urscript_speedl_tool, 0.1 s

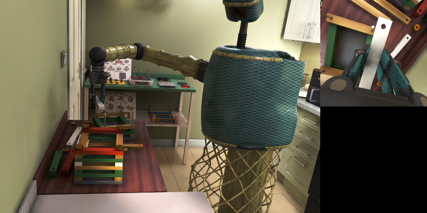R -289 419 1431, 7 98 -16, -91 0 -41, 27. Base. Camera 626, 2 29 96, 100 -9 0

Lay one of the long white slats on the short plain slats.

speedl(in_tool([-0.009, -0.058, 0.020, 0.00, 0.00, 0.00]), a=5)
rq_move(254)
set_base([0.000, 0.000, 0.00])
